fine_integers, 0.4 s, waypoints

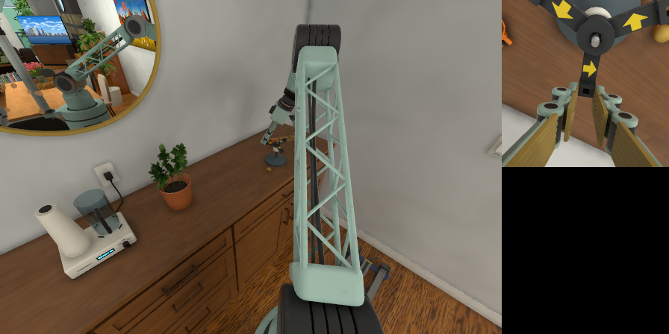R 769 -688 143, 37 21 -91, -49 87 0, 21. Camera 42 149 778, 56 -56 -61, -70 -71 0
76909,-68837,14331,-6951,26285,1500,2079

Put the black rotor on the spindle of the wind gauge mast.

76916,-68832,14323,-6956,26297,1488,5008
